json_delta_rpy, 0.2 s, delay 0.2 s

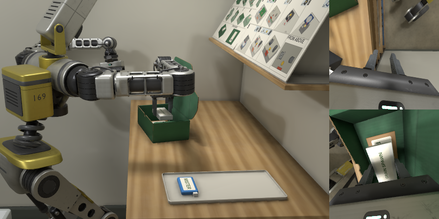R 423 -192 870, 0 0 -100, 89 -46 0, 56. L 448 162 909, -3 -22 -98, -55 82 -16, 35. Base. Camera -614 -1185 1356, 69 65 -31, 69 -72 3

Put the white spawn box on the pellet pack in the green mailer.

{"right": {"position": {"x": 0.5, "y": 0.1, "z": -13.5}, "grip": 0.42}}
